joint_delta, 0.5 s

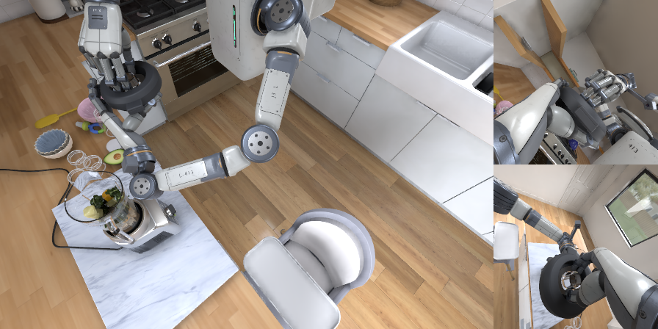R joints 107 31 -81 114 -94 69 -142, 391 35 1454, 3 0 -100, 65 76 2, 39, tips 15 19 124, 24 73 125, 6 73 125, -10 40 66, -21 39 60. L joints 52 33 -63 65 -7 86 168, 394 44 1427, -80 -52 29, -58 78 -22, 96, tips 27 11 123, 21 -130 107, 1 -119 116, -16 -104 119, -31 -125 83. Torso joints 923. Camera 478 535 1825, -34 -38 -86, -77 64 1

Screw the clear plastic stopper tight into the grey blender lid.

R498501498502497498501479t501514498i499488499m500491498r500500499l500500499 L500501501504501498500500t500483504i500500500m502512503r501506501l500499501
